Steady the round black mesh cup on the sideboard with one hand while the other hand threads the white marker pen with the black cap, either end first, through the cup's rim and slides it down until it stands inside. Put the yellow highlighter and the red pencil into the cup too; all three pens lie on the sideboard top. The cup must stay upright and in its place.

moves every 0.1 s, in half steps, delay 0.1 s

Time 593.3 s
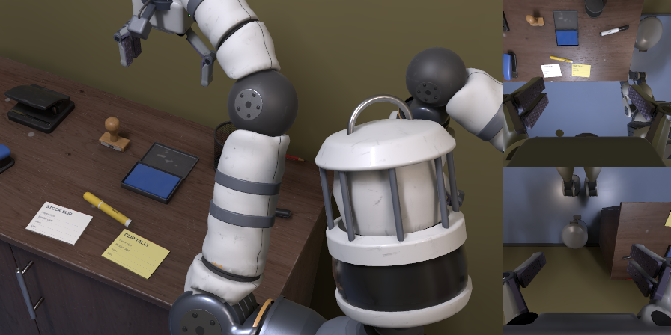C546 R562681409500600500408500540120e617647377 L478669464500600500592500460120e513641415

hold
L502502501
L507506504500498497500
L518512507498496493500
L528522511495492488500e496502505
L542530513490488484500e495502503
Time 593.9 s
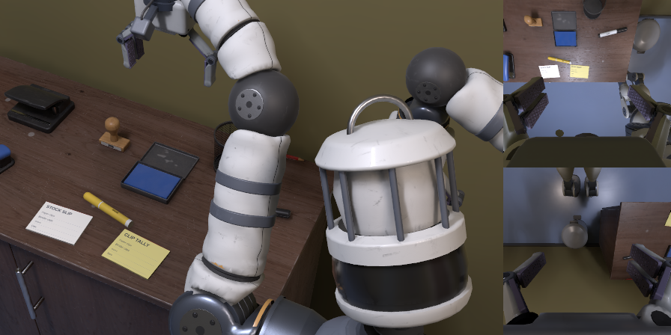C546 R562681409500600500408500540120e617647377 L480670465502600499592498461120e513642415

L556536515489486480500e495502503
L572540515486484477500e498504506
L584544513481480473500e496504507
L600544507474478472500e495504509
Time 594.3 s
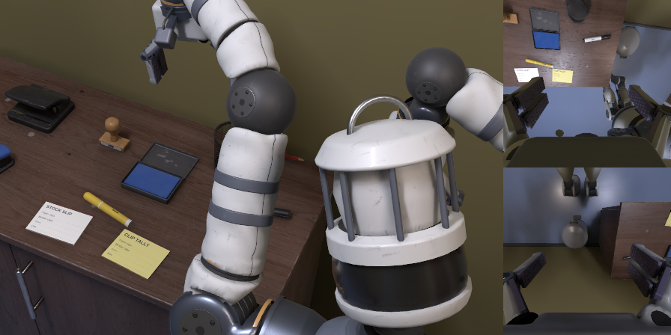C546 R562681409500600500408500540120e617647377 L491677468516598492594483471120e513642416

L610542498468478470500e495506509
L622536487463478470500e495506509
L631528474454478473500e495506509
L632518461449484477500e495506509
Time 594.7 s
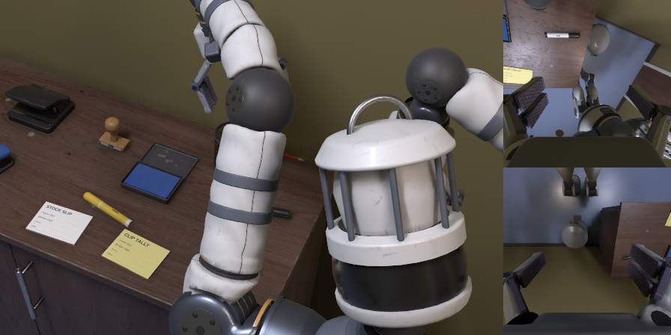C546 R562681409500600500408500540120e617647377 L514687468537589475591460493120e512644418

L624514449446492482500e492506512
L604514439451506489500e488508514
L572516433463526494500e481510515
L537524437478546494500e473514519
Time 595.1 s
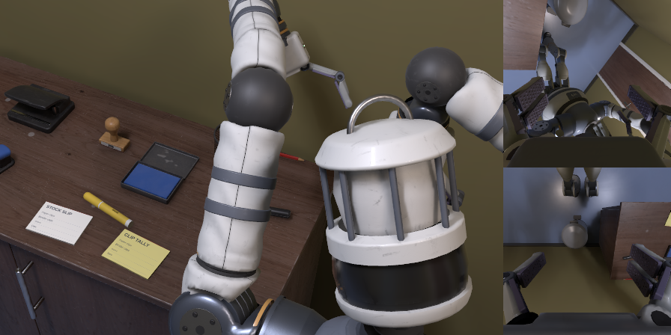C546 R562681409500600500408500540120e617647377 L539690458548571448587452514120e511645420

L505530446497562492500e465514522
L479534463512574486500e461516524
L466534481524580481500e459516523
L465528501531582477500e458518521
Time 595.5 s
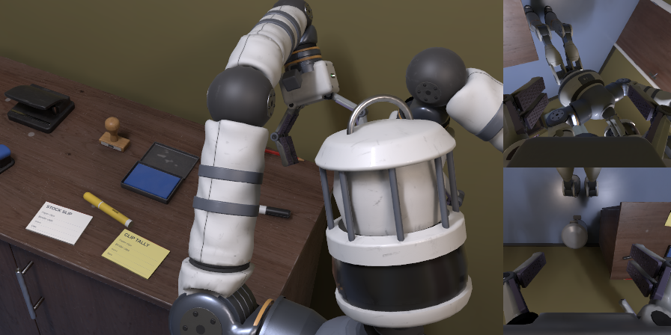C546 R562681409500600500408500540120e617647377 L542696446525566429583448481120e505648425

L466520518535580475500e459520520
L471512533539574476500e460518515
L476504543541566477500e461516511
L482494551544560477500e462514510
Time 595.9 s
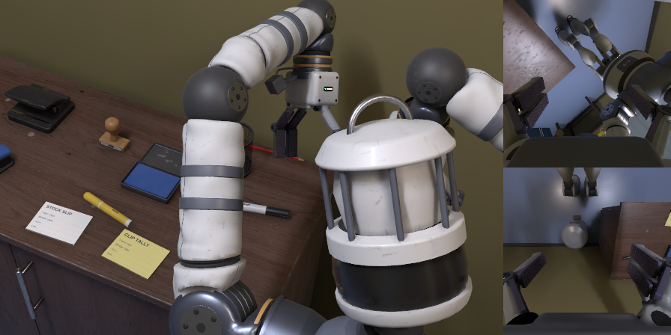C546 R562681409500600500408500540120e617647377 L535701449498580440547448429120e497652428

L485486556542554479500e464514508
L487478558540546482500e466514505
L487474555540538485500e468512504
L487472552537532488500e472512502
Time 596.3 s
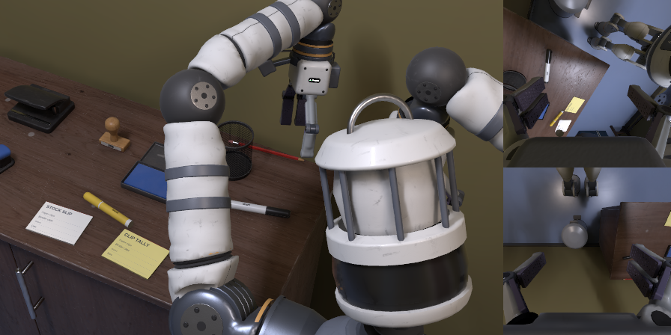C546 R562680409500600500408500540120e617647377 L532698460494595469507469405120e489655430

L489470546532524491500e476510500
L490472539526518491500e480506501
L491478529521514494500e484504500
L493486520514510496500e489504501
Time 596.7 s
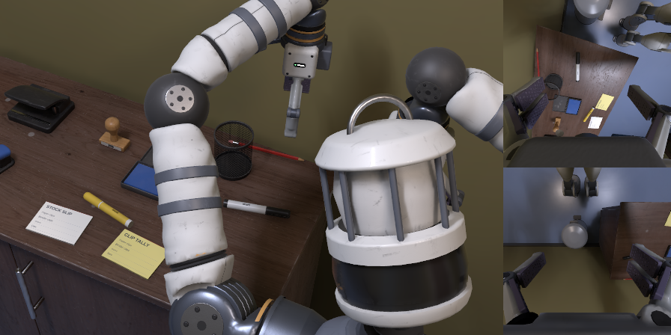C546 R562680409500600500408500540120e617647377 L529692470498600493486493401120e484657431

L496492510508504499500e494502500
L499496504
L500500500500500500500
hold
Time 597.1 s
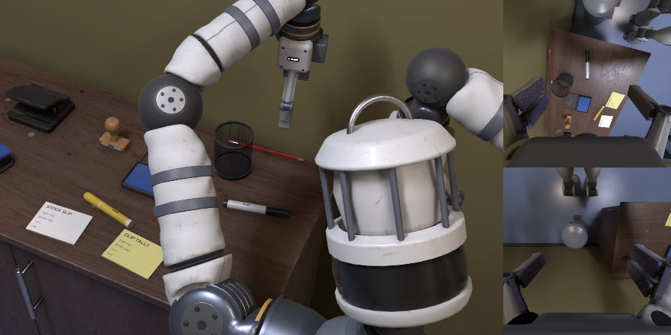C546 R562681409500600500408500540120e617647377 L528690473500600500482500402120e482658431

hold
R500502500 L500502500
R502510501e502512504 L500512503e500512503
R502524504499500502500e503526508 L500528503499500502500e499526507
R502540504496500502500e505542512 L500542503e498540509
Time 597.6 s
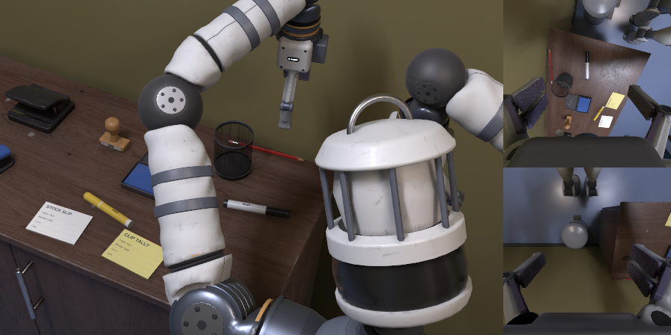C546 R562681409500600500408500540120e617648377 L528691473500600500481500402120e482658431

R503558508495500503500e508554518 L500548500e493546508
R505576512492500503500e513566525 L500556500e491552508
R507570514492500503500e512564523 L500550500e493548508
R506558511493500502500e508556518 L500542500e498544506
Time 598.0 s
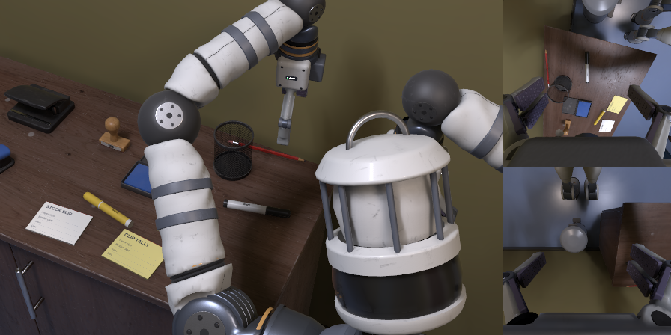C546 R563694411498600496408500540120e619659381 L528701474499600499481499402120e481668433

R503550508495500503500e505552515 L500536497e499542504
R503552508495500503500e505554515 L501540498e499544504
R505554510495500503500e507556517 L500542500e498546506
R505556510494500500500e507556517 L500546500e496548507
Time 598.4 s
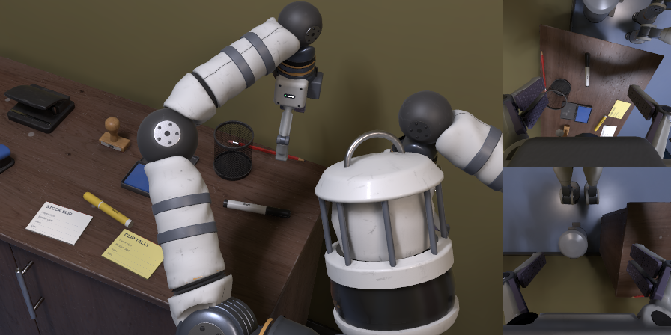C546 R564705413496600491409500540120e621671385 L528710474500600499481499402120e480677434

R503552508496500502500e505552515 L500542500e495548509
R503548508496500502500e505548512 L500538500e496548510
R503548508496500502500e505548512 L500538500e496548510
R503550508496500502500e505548512 L500540500500500500500e495550509
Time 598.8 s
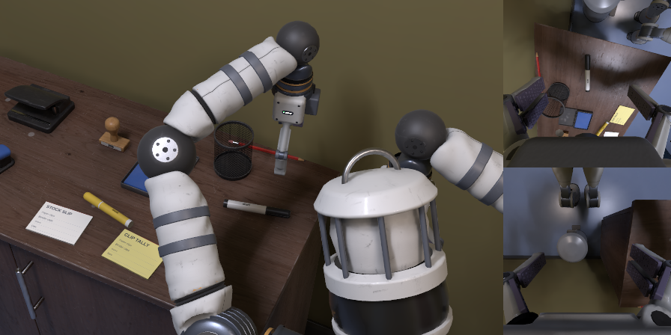C546 R565716415494599488408500540120e622682388 L528719473500600499481499402120e479687435

R502544507496500502500e504548511 L498534499e498548509
R503528505e501538508 L498520499e500538506
L500508497501500498500e500518503
Le499504502
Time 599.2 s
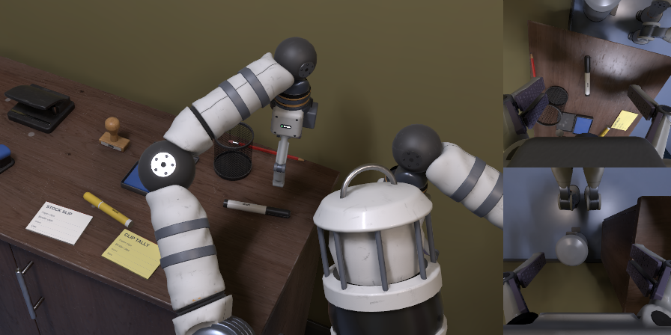C546 R566725416493599485409500540120e623691390 L528726473500600500481500402120e479696437

L500500500500500500500
hold
hold
L500520500500500500460
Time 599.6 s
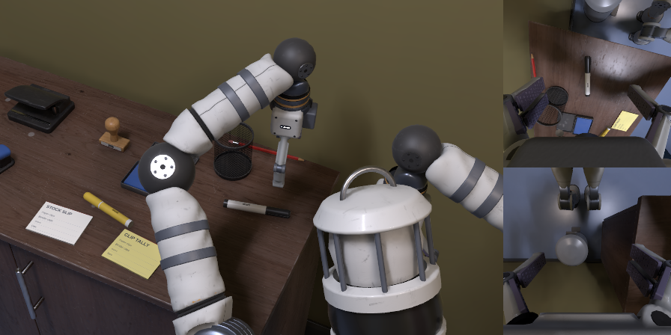C546 R566725416494599485408500540120e623691390 L528725473500600500482500402120e479697437

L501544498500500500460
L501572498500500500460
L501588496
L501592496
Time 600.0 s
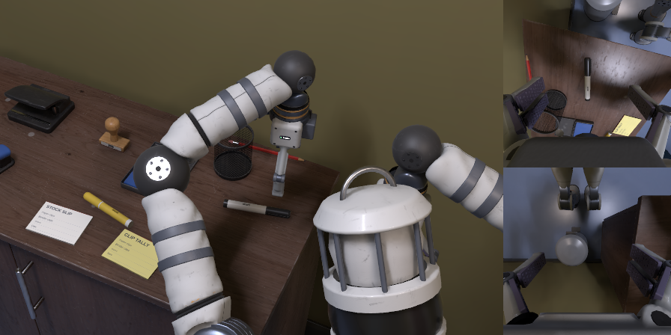C546 R566725416494599485408500540120e623691390 L529734473500600501482500402120e476700438

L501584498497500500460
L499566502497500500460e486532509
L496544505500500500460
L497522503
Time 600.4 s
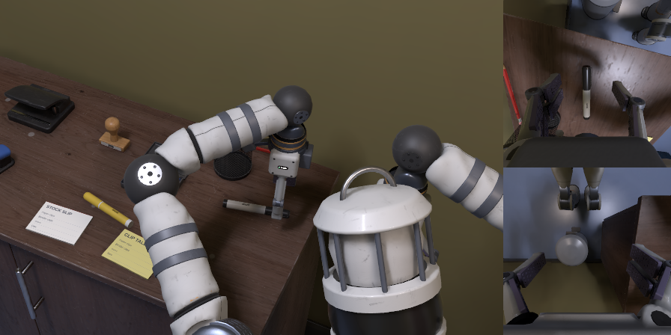C546 R566725416494599485408500540120e623691390 L529751473499600499482499402080e472707440

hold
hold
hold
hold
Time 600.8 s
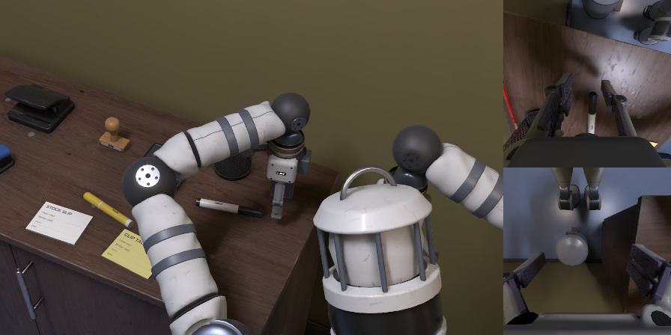C546 R566725416494599485408500540120e623691390 L528754473499600500481500402040e471708440

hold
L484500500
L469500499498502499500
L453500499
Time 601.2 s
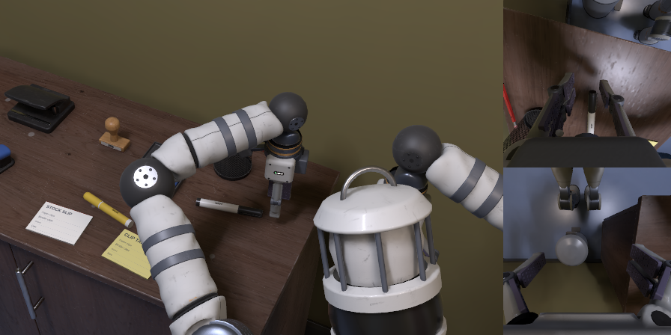C546 R566725416494599485408500540120e623691390 L526754473499600500481500402040e470709440

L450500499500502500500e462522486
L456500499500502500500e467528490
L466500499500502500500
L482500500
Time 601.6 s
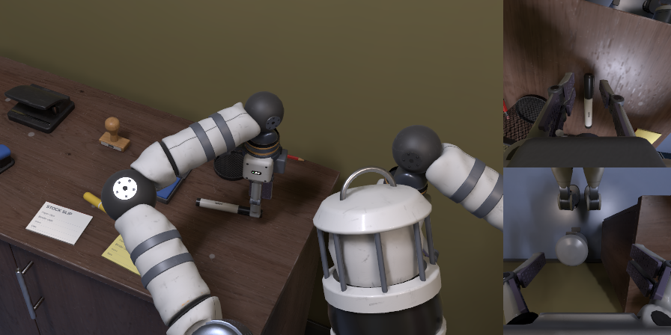C546 R566725416493599485408500540120e623691390 L517753473501600500480500402040e463713437

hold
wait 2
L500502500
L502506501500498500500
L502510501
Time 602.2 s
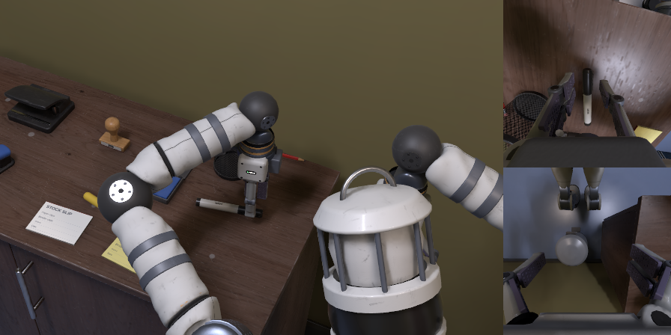C546 R565725416494599485408500540120e623691390 L515754473500600500479500402040e461714436

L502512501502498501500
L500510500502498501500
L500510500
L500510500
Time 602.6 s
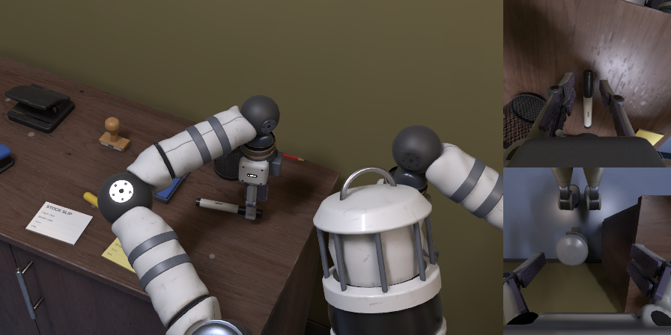C546 R566725416494599485408500540120e623691390 L516756473500600500481500402040e461714436

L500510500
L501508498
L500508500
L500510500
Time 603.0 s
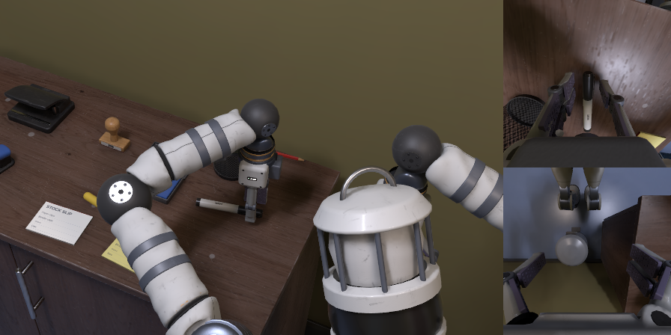C546 R566725416494599485408500540120e623691390 L516758473500600500481500402040e461715436

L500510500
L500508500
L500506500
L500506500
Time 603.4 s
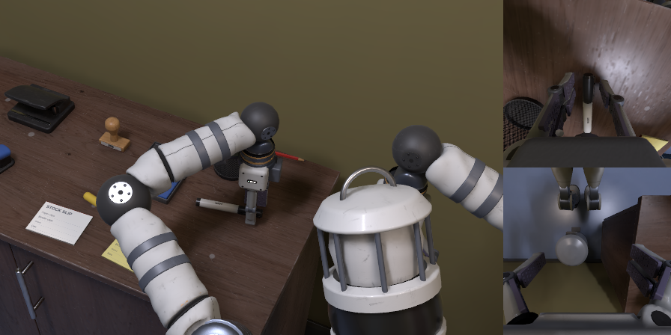C546 R566725416494599485408500540120e623691390 L516759473500600500481500402040e460715436

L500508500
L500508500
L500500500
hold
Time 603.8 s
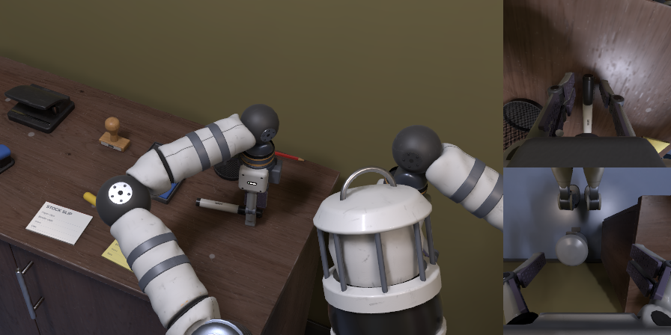C546 R566725416494599485408500540120e623691390 L516761473500600500481500402040e460716436

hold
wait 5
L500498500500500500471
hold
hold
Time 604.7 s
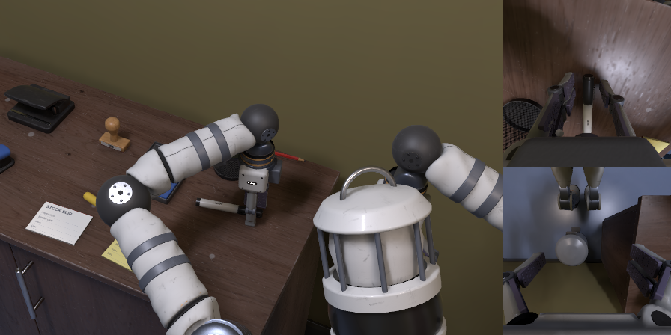C546 R566725416494599485408500540120e623691390 L516760473500600500481500402040e460716436

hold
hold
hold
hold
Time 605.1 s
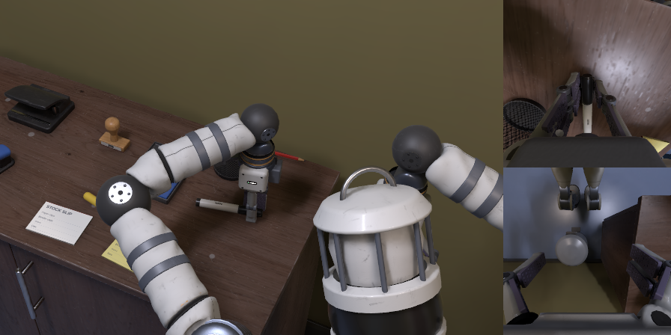C546 R566725416494599485408500540120e623691390 L516760473500600500481500402019e460716436

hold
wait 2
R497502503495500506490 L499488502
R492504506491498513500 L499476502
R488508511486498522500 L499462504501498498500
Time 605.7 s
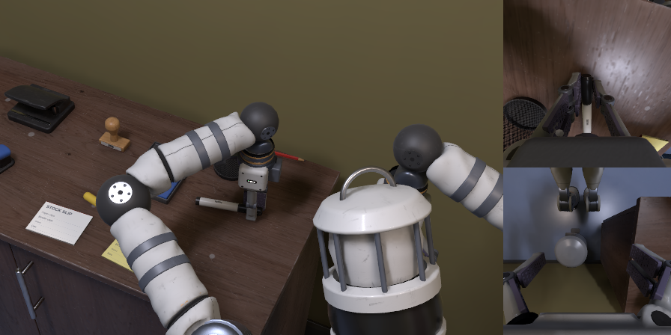C546 R565725417491598483408499540120e623692391 L516759473500600500481500402019e460715436

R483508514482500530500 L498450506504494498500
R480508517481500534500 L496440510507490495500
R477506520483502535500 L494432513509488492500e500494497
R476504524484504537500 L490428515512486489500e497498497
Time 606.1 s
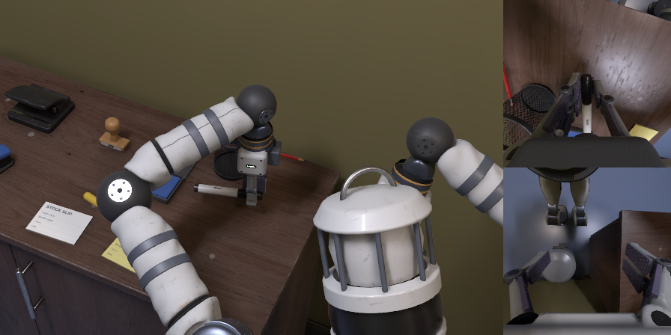C546 R561727420471591471410484540110e625699394 L515748475503600504486504401019e461712435

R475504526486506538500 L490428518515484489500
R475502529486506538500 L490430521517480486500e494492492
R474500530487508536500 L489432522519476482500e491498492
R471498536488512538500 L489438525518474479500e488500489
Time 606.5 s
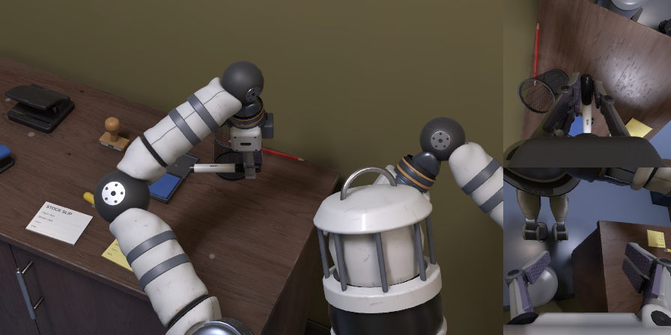C546 R556727425447576463418466547110e627708398 L513733478511598516500516401019e460710434

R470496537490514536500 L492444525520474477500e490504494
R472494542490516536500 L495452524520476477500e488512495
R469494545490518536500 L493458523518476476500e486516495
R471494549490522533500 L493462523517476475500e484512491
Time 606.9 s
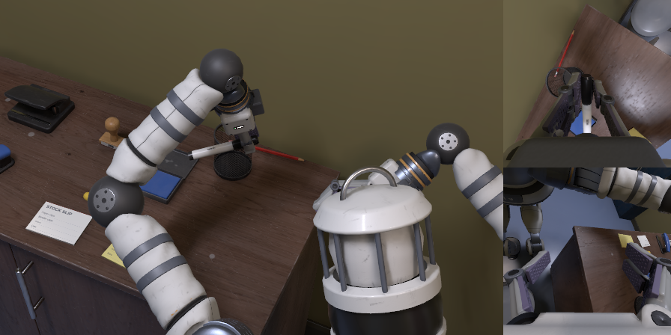C546 R550727433426557464434451557110e628717401 L511721483523592532521527406019e458711433

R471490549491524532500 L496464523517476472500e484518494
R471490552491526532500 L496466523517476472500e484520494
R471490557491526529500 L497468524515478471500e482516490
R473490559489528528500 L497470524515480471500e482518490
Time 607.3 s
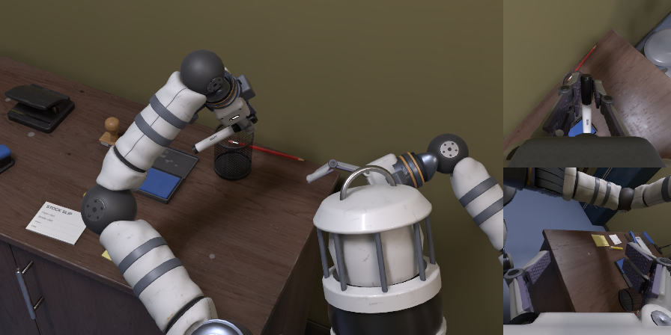C546 R544725444410536475458443570110e628725403 L510714488533582547542531415019e455715432

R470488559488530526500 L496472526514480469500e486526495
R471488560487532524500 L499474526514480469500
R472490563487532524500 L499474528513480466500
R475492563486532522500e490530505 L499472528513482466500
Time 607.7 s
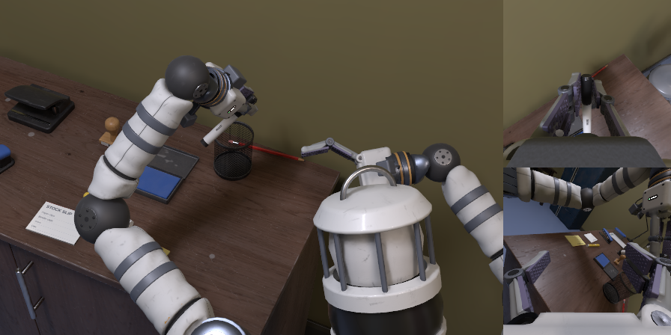C546 R538722457402517492484445582110e626731404 L510708494542568560561527425019e452719430

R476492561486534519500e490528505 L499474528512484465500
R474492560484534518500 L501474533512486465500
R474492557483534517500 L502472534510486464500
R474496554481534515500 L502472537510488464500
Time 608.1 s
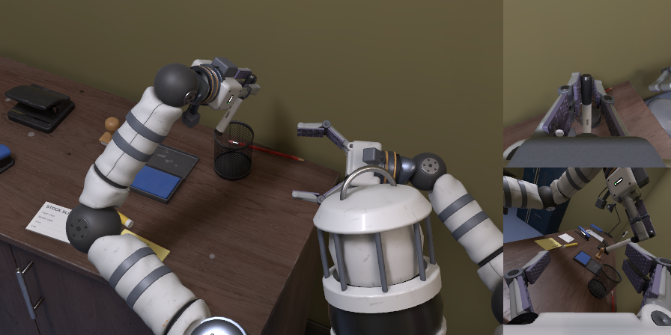C546 R533721469401503513510454588110e624736405 L510702500550552570574516435019e449722428

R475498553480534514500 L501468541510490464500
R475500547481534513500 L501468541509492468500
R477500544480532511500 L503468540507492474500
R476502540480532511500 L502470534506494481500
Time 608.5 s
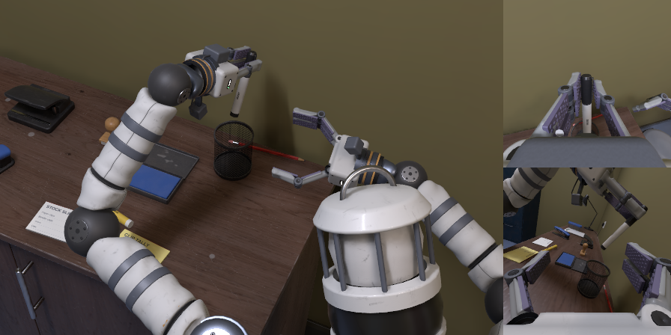C546 R528721480407497536535469588110e621737406 L510696508555535576581501441019e448724427

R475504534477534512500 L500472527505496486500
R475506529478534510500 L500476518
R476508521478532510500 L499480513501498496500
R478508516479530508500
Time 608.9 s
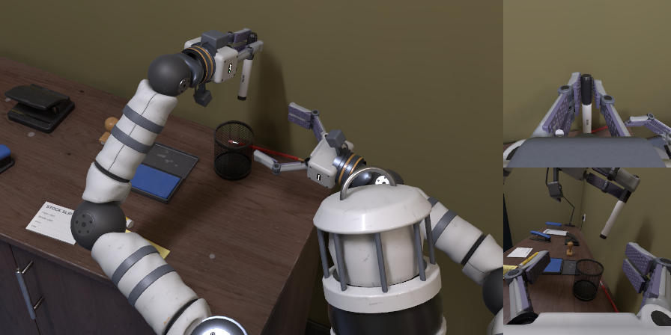C546 R523722487418498557557486581110e618730407 L511690514556528578582495443019e450722430

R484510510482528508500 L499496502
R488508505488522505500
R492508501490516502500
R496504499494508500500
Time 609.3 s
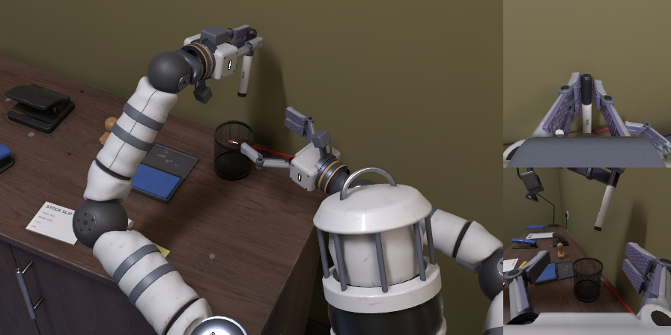C546 R520723489429500570570499571110e613718406 L510689514556528578582495443019e451722430

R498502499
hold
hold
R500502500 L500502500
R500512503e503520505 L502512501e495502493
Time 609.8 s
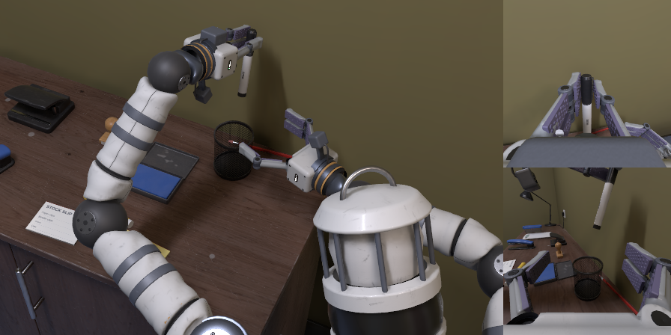C546 R520724489431502572572500569110e611715405 L510689514556528578582495443019e451722430

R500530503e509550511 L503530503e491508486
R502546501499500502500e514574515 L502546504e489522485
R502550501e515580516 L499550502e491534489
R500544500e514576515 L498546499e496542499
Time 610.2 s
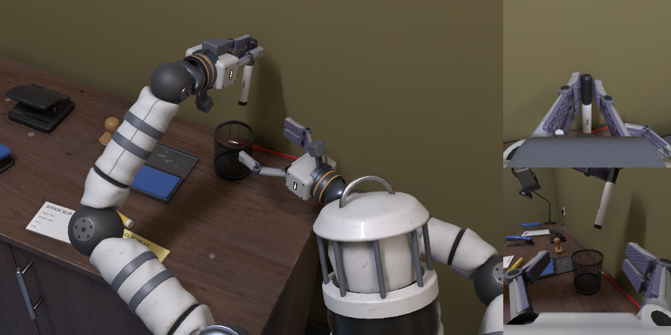C546 R520731490431502572572501569110e613724407 L511697515556528578582495443019e449724428

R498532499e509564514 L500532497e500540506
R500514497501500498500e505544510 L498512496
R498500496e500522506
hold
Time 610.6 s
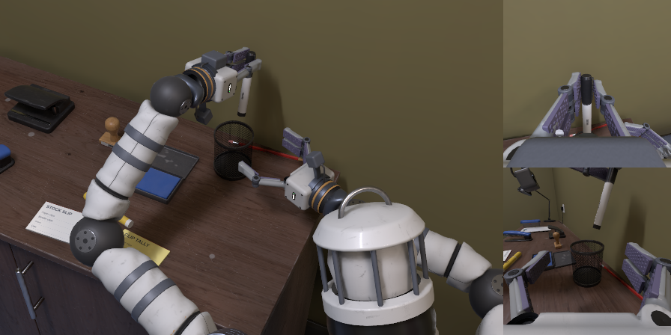C546 R520736489431502572572500569110e615736409 L510702514556528578582495443019e449731428

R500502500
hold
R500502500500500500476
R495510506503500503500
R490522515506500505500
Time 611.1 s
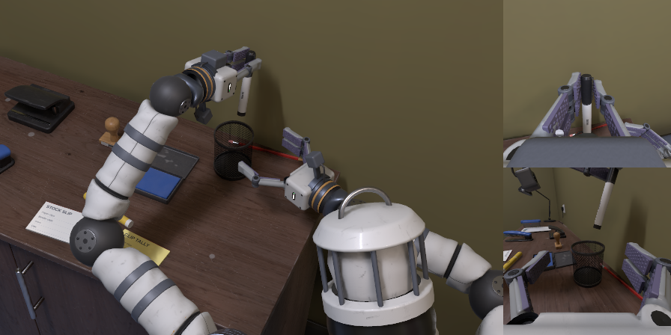C546 R520736489431502572572500569110e615737409 L510702514556528578582495443019e449731428

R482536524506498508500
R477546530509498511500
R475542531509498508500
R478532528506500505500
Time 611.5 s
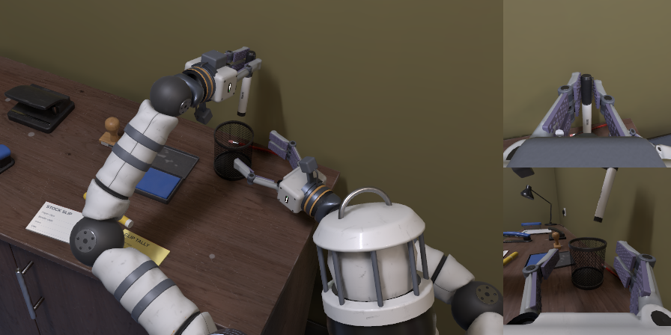C546 R516743494430495571571500570086e609751411 L510702514556528578582495443019e449731428

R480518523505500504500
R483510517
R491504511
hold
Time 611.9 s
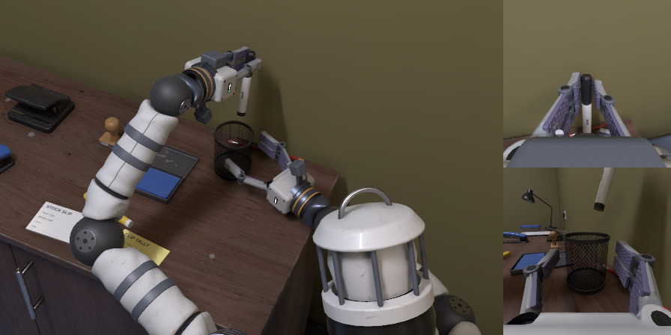C546 R512747499429491570570500571086e600758410 L510702514556528578582495443019e449731428

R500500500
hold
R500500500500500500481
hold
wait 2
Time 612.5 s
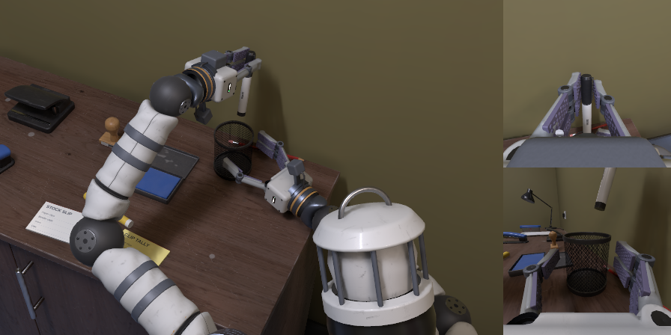C546 R511747499429491570571500571086e599758410 L510702514556528578582495443019e449731428

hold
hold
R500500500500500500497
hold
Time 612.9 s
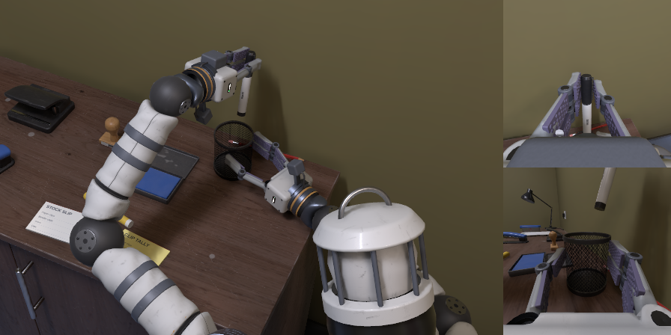C546 R511747499430491570571500571067e599758410 L510702514556528578582495443019e449731428

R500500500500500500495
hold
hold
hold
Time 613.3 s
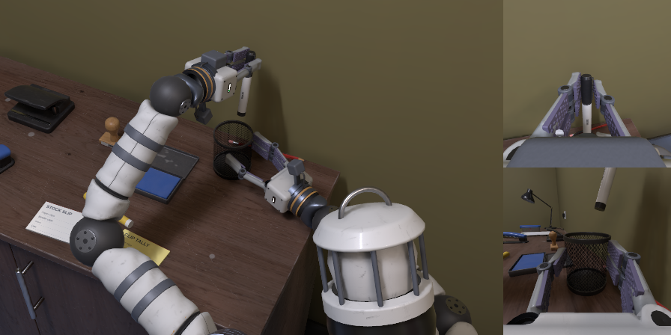C546 R511747499430491570571499571063e599758410 L510702514556528578582495443019e449731428

L500516497
L501536496
L500550494501502498500e481536489
L499556492e479540484
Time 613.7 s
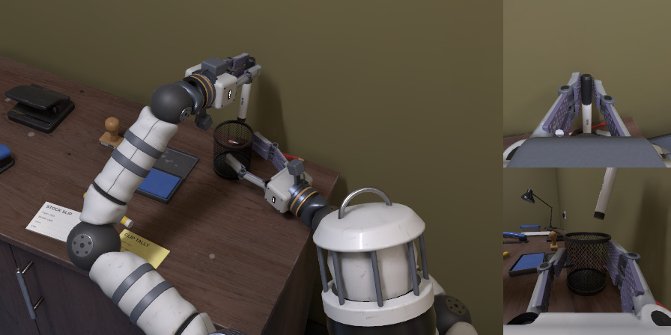C546 R511747499430491570571499571063e599758410 L511707513556527578582495443019e448733427

L495562488e476538479
L492562485
L490564484
L493564483
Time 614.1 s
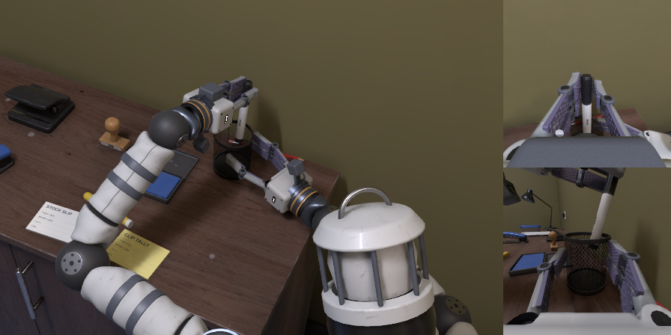C546 R511747499430491570571499571063e599758410 L509719511557526578582495443019e443741423

L493558486
L495548488
L497534492
L497524495
